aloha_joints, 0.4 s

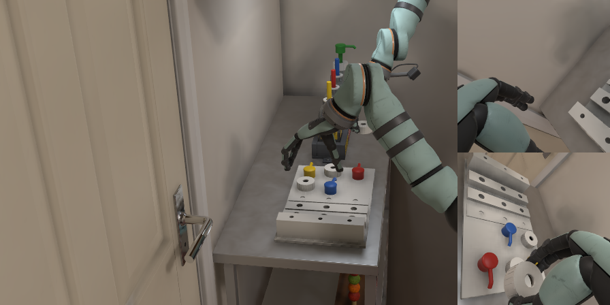R joints 104 44 -125 102 58 -11 59, 478 -70 120, 0 1 -100, 58 81 1, 36, tips 13 15 104, 20 64 105, 6 64 105. L joints 27 27 2 115 66 -127 64, 490 292 190, 0 1 -100, -100 -9 0, 81, tips 13 10 103, 18 -89 104, 3 -89 105. Torso joints 338. Base. Camera 121 1466 828, 38 -81 -44, -92 -39 -7
[0.479, 0.473, 0.034, 2.003, 1.148, -2.219, 1.126, 1.00, 0.013, 0.010, 0.103, 0.018, -0.089, 0.104, 0.003, -0.089, 0.105, 1.811, 0.769, -2.180, 1.775, 1.019, -0.187, 1.031, 0.44, 0.013, 0.015, 0.104, 0.020, 0.064, 0.105, 0.006, 0.064, 0.105, 0.338, 0.000, 0.000, 0.000]

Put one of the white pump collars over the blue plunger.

[0.484, 0.472, 0.034, 2.005, 1.153, -2.229, 1.132, 1.00, 0.013, 0.010, 0.103, 0.018, -0.089, 0.104, 0.003, -0.089, 0.105, 2.066, 0.805, -2.559, 1.703, 0.639, 0.255, 1.273, 0.26, 0.014, 0.029, 0.102, 0.020, 0.057, 0.104, 0.006, 0.057, 0.103, 0.337, 0.000, 0.000, -0.001]
